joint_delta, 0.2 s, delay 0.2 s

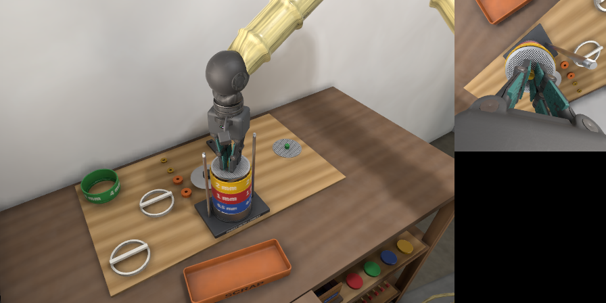R joints 142 38 30 114 122 59 -31, 671 -247 197, 0 0 -100, 97 -23 0, 10. Torso joints 596. Base. Camera 552 348 748, 16 -74 -65, -98 -18 -3

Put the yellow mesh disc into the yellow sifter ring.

R497500499501496496502490 B500500500
